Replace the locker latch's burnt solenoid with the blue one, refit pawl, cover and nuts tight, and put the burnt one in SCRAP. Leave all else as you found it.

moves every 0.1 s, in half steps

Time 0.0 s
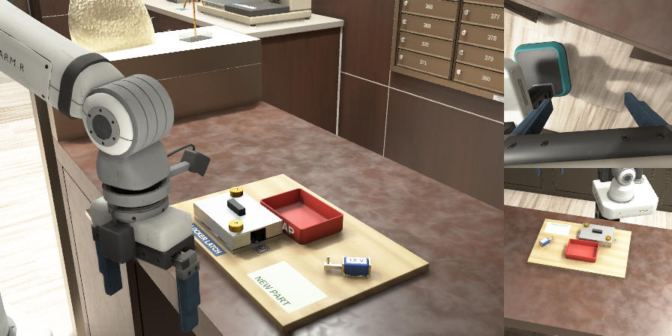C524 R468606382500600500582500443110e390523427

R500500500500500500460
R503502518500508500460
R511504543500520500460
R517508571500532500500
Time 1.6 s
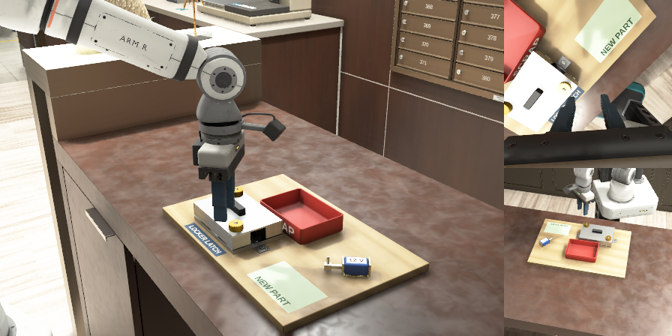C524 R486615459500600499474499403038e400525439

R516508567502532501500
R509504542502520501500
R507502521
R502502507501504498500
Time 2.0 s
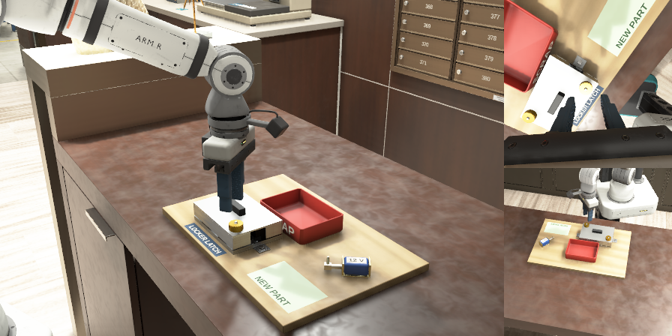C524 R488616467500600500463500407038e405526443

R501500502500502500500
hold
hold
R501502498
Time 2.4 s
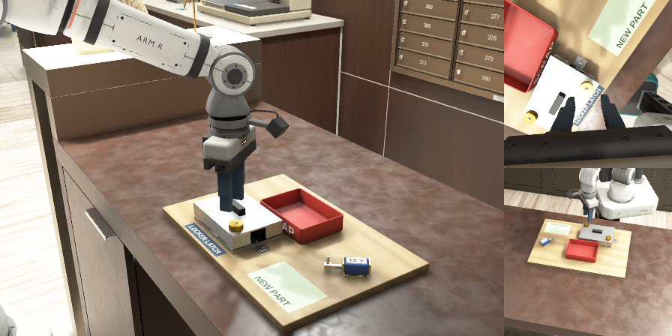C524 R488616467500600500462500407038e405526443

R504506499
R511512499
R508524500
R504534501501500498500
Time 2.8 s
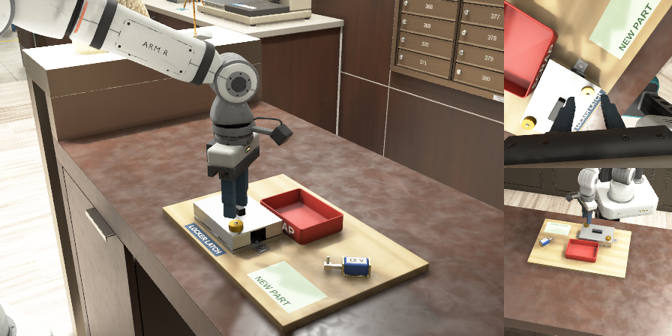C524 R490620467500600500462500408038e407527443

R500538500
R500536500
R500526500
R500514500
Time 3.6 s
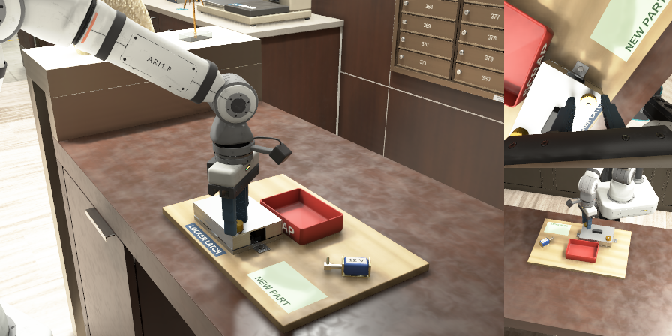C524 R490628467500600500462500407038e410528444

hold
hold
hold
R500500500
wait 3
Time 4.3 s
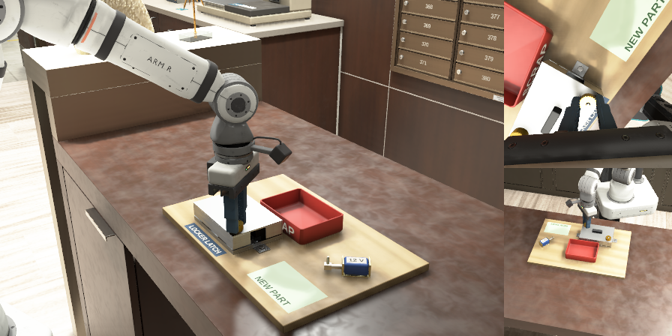C524 R490628467500600500462500408023e410528444

R500500500500450500500
R500500500500400500500
R500500500502382501500
R500500500502382501500
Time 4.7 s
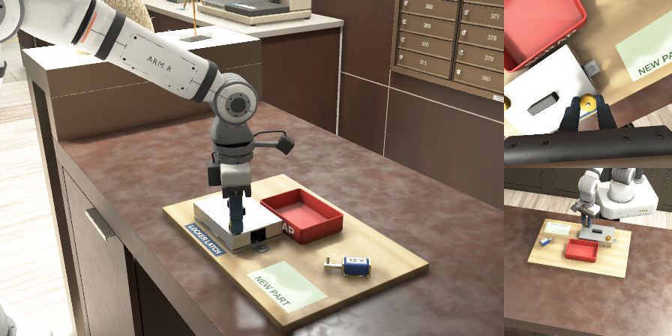C524 R490627467500600500520500402023e410528444

R500500500500382500500
R500500500500382500500
R500500500499380502500
R501500498499380502500
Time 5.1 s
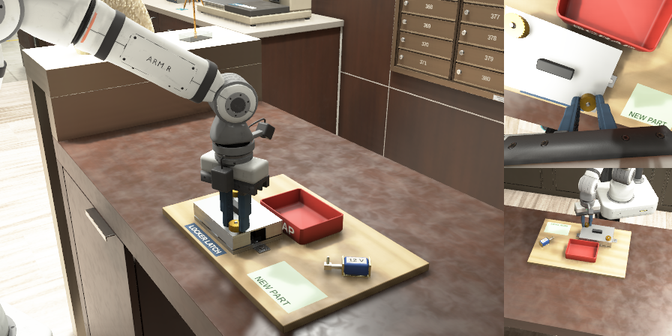C524 R490627467500600500589500454023e410528444

R501500498502382501500
R501500498502382501500
R501500498500382500500
R501500498500382500500
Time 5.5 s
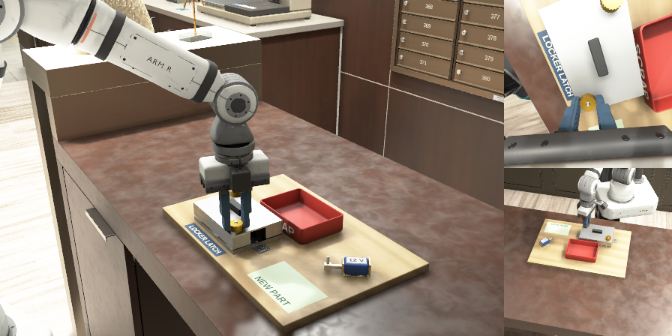C524 R490627467500600501591500541023e410528444

R502500499500380500500
R502498499500380500500
R502498499500382500500
R502498499500390500510
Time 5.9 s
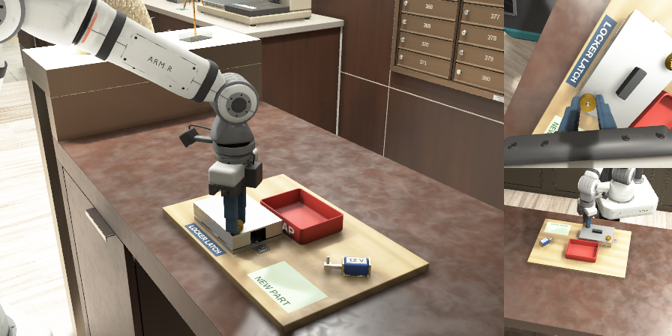C524 R490627467499600500525500597023e410528444

R502500499501430498500
hold
hold
hold
hold
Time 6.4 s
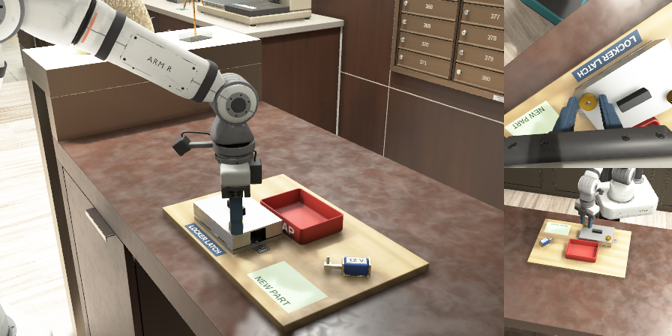C524 R490627467500600500494500600033e410528444

R500498500500550500500
R500498500499600502500
R500500500500616500500
R500500500498618499500
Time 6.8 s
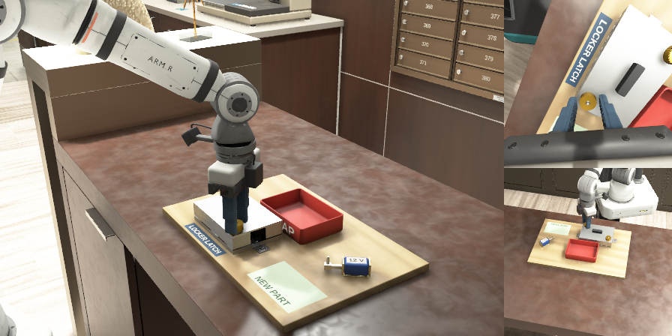C524 R490627467500600500551500586033e410528444

R498500501498618499500
R500500500500618500500
R500500500500620500500
R500500500500620500500
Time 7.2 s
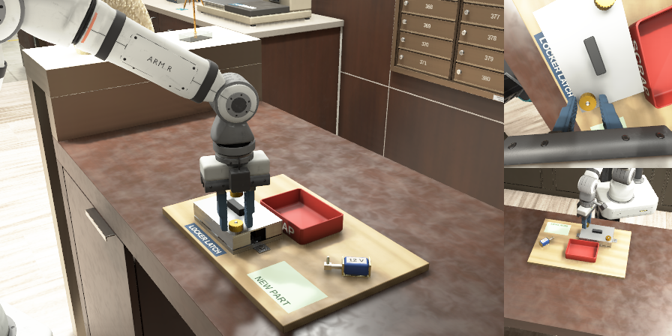C524 R490627467500600500599500514033e410528444

R500500500500618500500
R500498500500618500500
R500498500498618499500
R500500500498618499500
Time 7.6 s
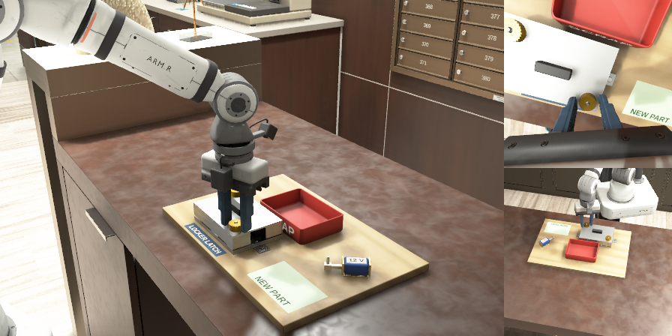C524 R490627467500600500573500431033e410528444

R500500500500618500500
R500500500500620500500
R500500500500620500500
R500500500500618500500
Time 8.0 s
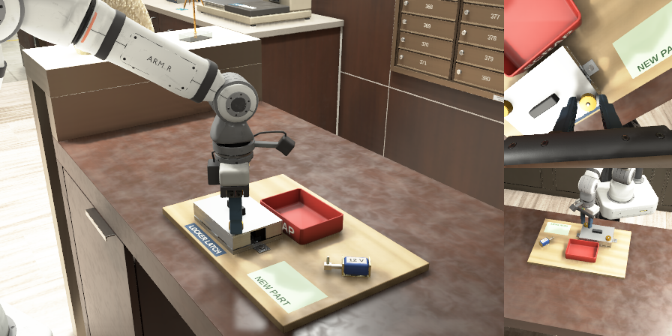C524 R490627467500600500491500400033e410528444

R500500500500618500500
R500500500500618500500
R500500500498618499500
R500500500498620499500
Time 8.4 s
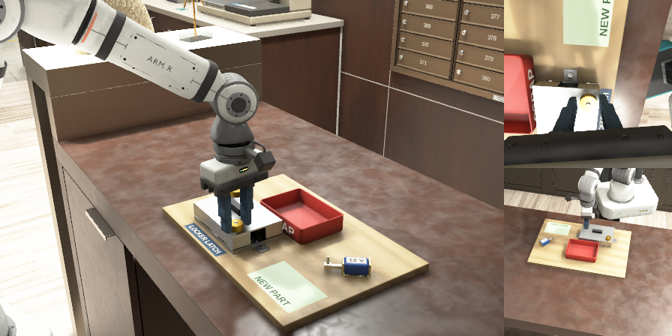C524 R490627467500600500417500444033e410528444

R500500500500620500500
R500498500501618498500
R500498500499618498500
R500500500500618500500
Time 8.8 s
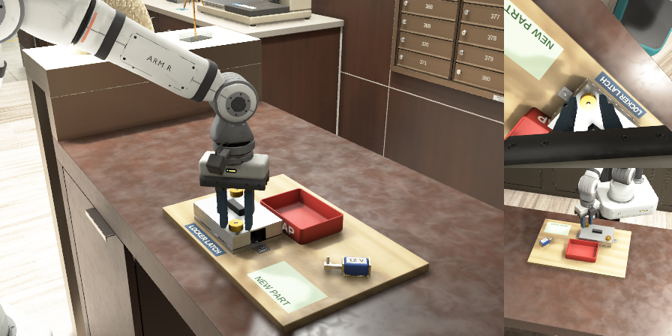C524 R490627467500600500405501530033e410528444

R500500500500618500500
R501500498500610500467
R500500500500570500500
R500500500
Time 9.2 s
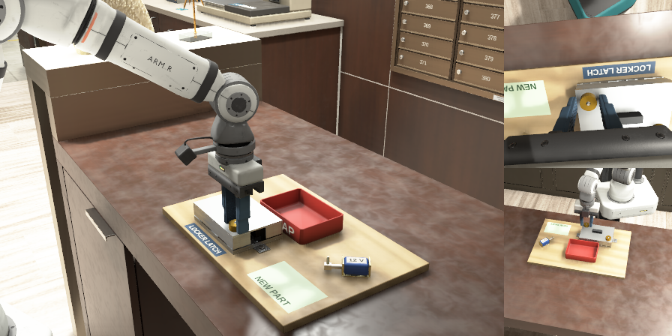C524 R490627467500600500450500587033e410528444

hold
hold
hold
hold
hold
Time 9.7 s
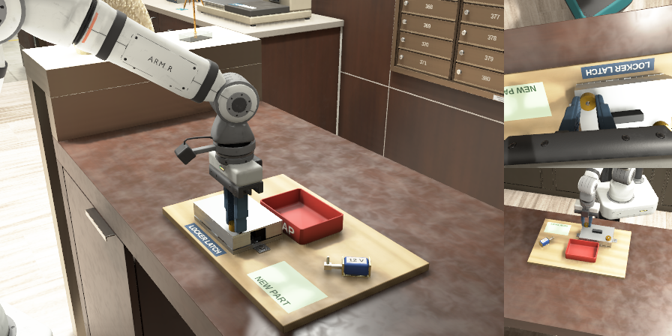C524 R490627467500600500451500587022e410528444

R501498498500450500500
R501498498500400500500
R501498498500384500500
R501498498500382500500
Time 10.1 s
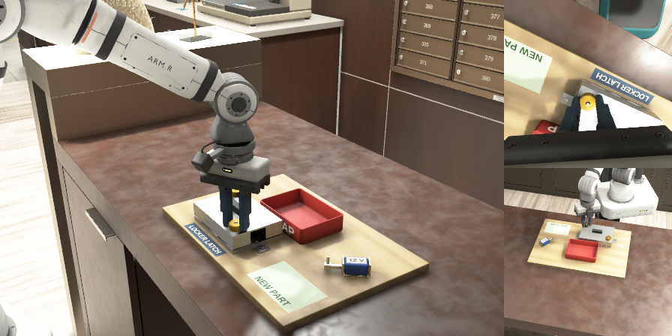C524 R490627467500600500407500536022e410528444

R501498498500380500500
R501498498502380501500
R501498498502380501500
R501498498500380500500
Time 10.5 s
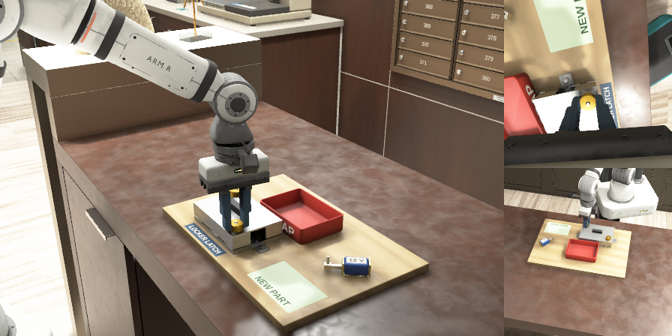C524 R490627467500600500413500450022e410528444

R502498499500380500500
R502498499500380500500
R502498499500380500500
R502498499500380500500
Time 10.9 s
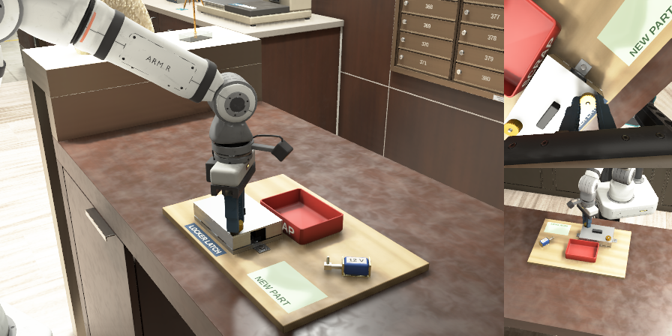C524 R490627467500600500485500401022e410528444

R502498499502380501500
R502498501502380501500
R502498501500380500500
R502498501500380500500
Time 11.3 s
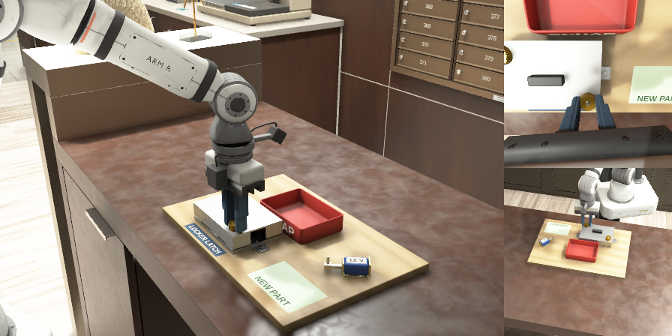C524 R490627467500600500568500427022e410528444

R502498501502380501500
R502498501502380501500
R502498501502380501500
R502498501500380500500
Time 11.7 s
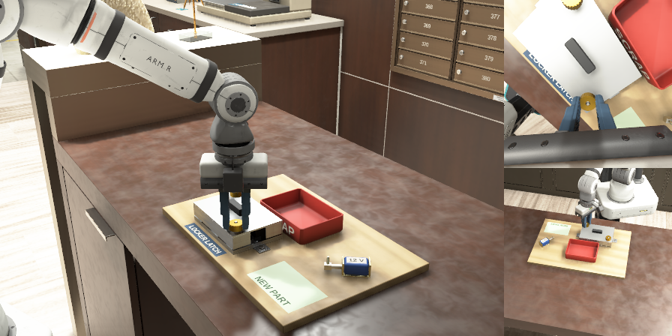C524 R490627467500600500600500508022e410528444

R502498501500382500500
R500498500499382502500
R500498500499382502500
R500498500499380502500
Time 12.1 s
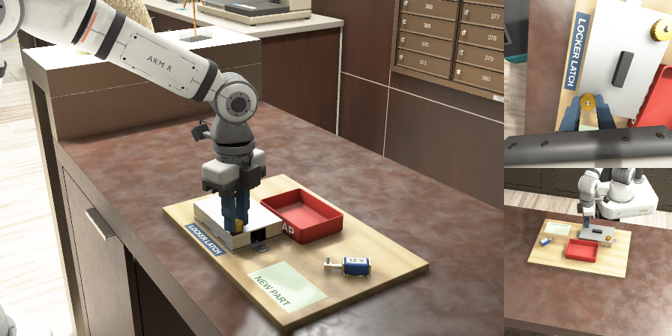C524 R490627467500600500556500583022e410528444

R500498500501380502500
R500498500499390502511
R500498500500432500500
R500498500500476500500
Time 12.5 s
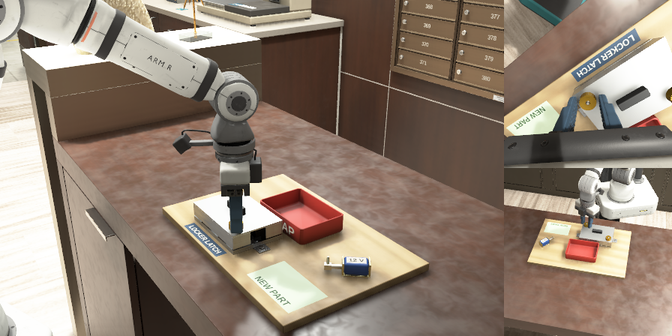C524 R490627467500600500495500600033e410528444

hold
hold
hold
R498500499500550500500
R500500500500600500500
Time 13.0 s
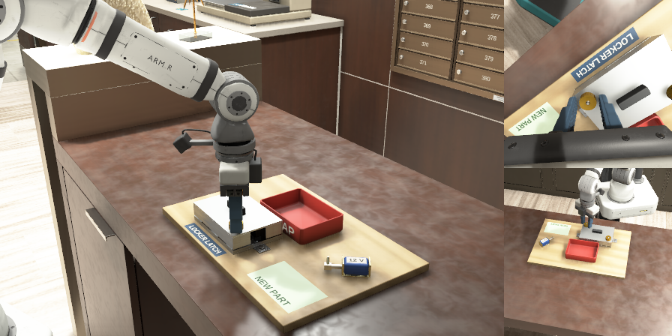C524 R490627467500600500509500600033e410528444

R500500500500616500500
R500500500500618500500
R500500500500618500500
R500500500498618499500
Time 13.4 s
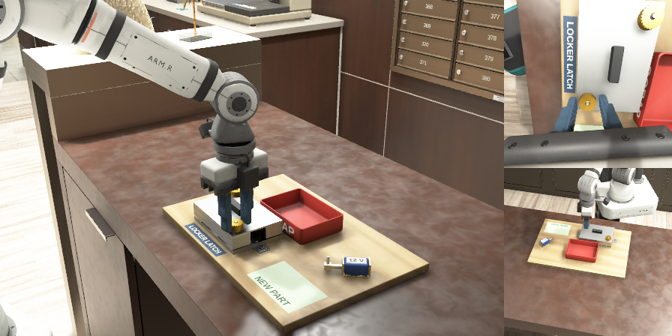C524 R490627467500600500583500556033e410528444

R500500500498620499500
R500500500500620500500
R500500500500618500500
R500500500498618499500
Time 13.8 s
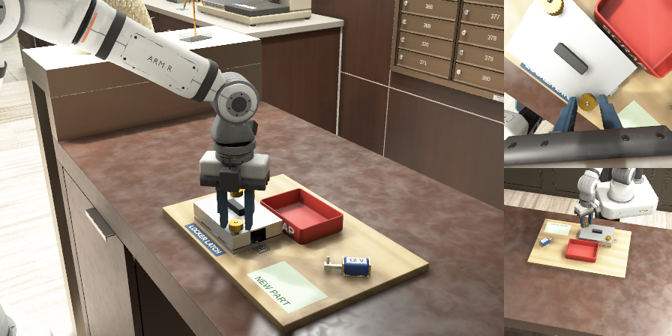C524 R490627467500600500595500469033e410528444

R500500500498618499500
R500500500500618500500
R500500500500618500500
R500500500500620500500
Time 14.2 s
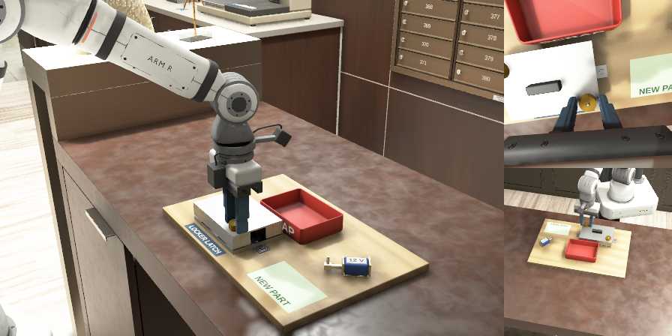C524 R490627467500600500536500407033e410528444

R500500500498620499500
R500500500498618499500
R500500500500618500500
R498500499501618498500
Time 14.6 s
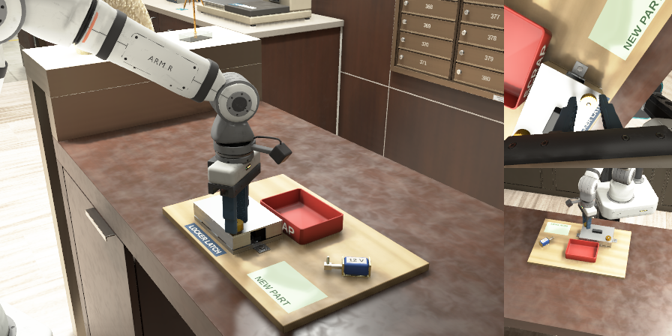C524 R490627467500600500449500414033e410528444

R498500499500618500500
R500498500500618500500
R502500499498620499500
R500500500498620499500
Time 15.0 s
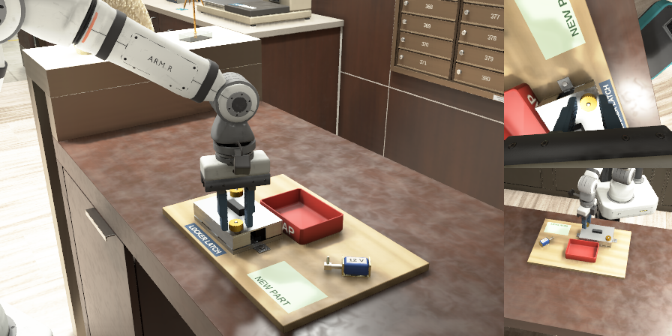C524 R490627467500600500401500486033e410528444

R499500502500618500500
R500500500501618498500
R501500498498618499500
R500500500500610500467
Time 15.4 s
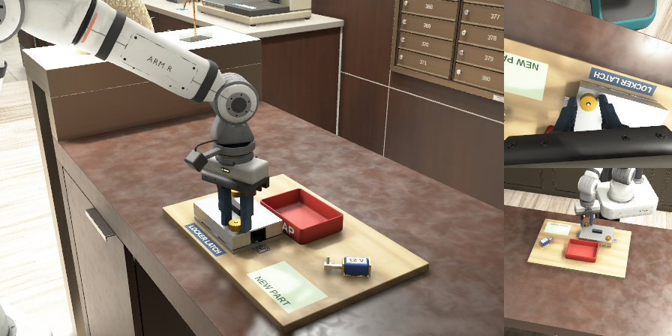C524 R490627467500600500427500569033e410528444

R500500500500568500500
R498498499500524500500
hold
hold
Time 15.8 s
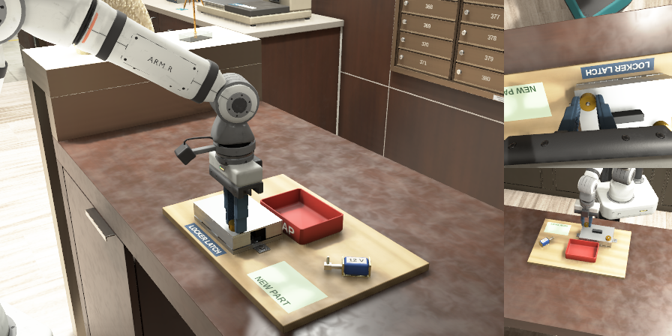C524 R490627467500600500451500587023e410528444

hold
R500498500500450500500
R500498500500400500500
R501498498500384500500
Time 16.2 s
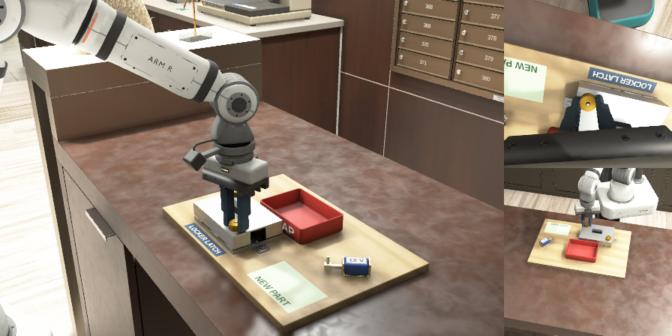C524 R490627467500600500417500555022e410528444

R501498498500382500500
R501498498500382500500
R501498498502382501500
R501498498502382501500
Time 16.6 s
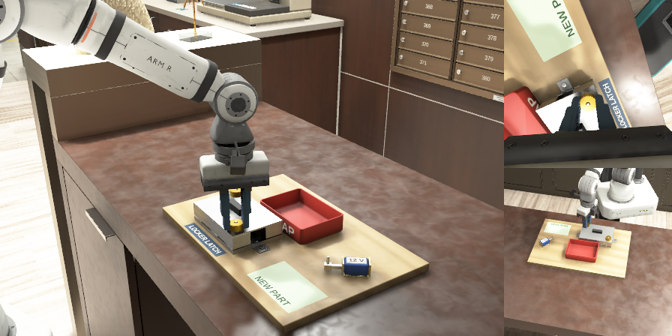C524 R490627467500600500405500470022e410528444

R501498498500380500500
R502498499500380500500
R502498499500382500500
R502498499500382500500
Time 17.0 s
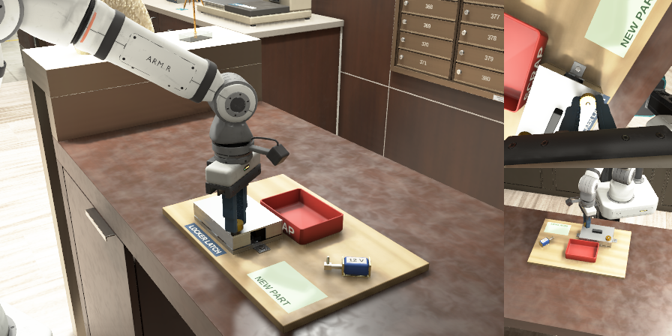C524 R490627467500600500464500407022e410528444

R502498499500382500500
R502498499499382502500
R502498501499380502500
R502498501502380501500
